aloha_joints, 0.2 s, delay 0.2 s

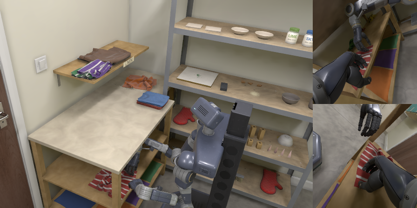R joints -17 35 -2 77 37 -97 -63, 466 41 498, 0 1 -100, -4 100 1, 37, tips 15 21 124, 21 72 126, 4 73 125, -13 73 122, -27 75 109. L joints 70 -5 -32 124 52 -103 -67, 357 209 531, 23 -16 -96, -64 72 -27, 36, tips 15 -21 125, 21 -72 125, 4 -72 125, -13 -73 122, -28 -75 109. Torso joints 211. Base. Camera -129 1246 1837, 31 -80 -50, -91 -40 7
[1.220, -0.085, -0.559, 2.170, 0.901, -1.806, -1.165, 0.38, 0.015, -0.021, 0.125, 0.021, -0.072, 0.125, 0.004, -0.072, 0.125, -0.013, -0.073, 0.122, -0.028, -0.075, 0.109, -0.299, 0.610, -0.036, 1.345, 0.654, -1.696, -1.104, 0.38, 0.015, 0.021, 0.124, 0.021, 0.072, 0.126, 0.004, 0.073, 0.125, -0.013, 0.073, 0.122, -0.027, 0.075, 0.109, 0.211, 0.000, 0.000, 0.000]

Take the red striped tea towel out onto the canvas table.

[1.220, -0.084, -0.559, 2.170, 0.901, -1.806, -1.165, 0.37, 0.015, -0.021, 0.125, 0.021, -0.072, 0.125, 0.004, -0.073, 0.125, -0.013, -0.073, 0.122, -0.028, -0.075, 0.109, -0.299, 0.605, -0.037, 1.338, 0.653, -1.685, -1.110, 0.38, 0.015, 0.021, 0.124, 0.021, 0.072, 0.126, 0.004, 0.073, 0.125, -0.013, 0.073, 0.122, -0.027, 0.075, 0.109, 0.211, 0.000, 0.000, 0.000]
